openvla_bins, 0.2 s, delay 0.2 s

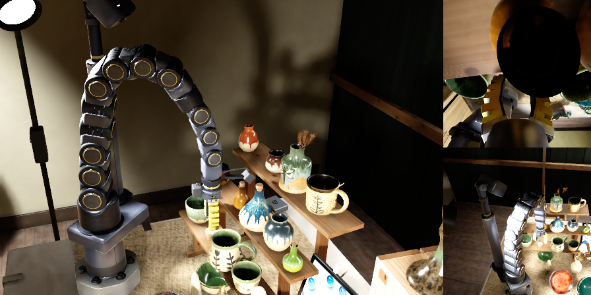R -25 171 1150, -1 90 44, 20 44 -88, 39. Camera 864, 0 -89 -45

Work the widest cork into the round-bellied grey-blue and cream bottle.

128 137 132 128 128 128 109
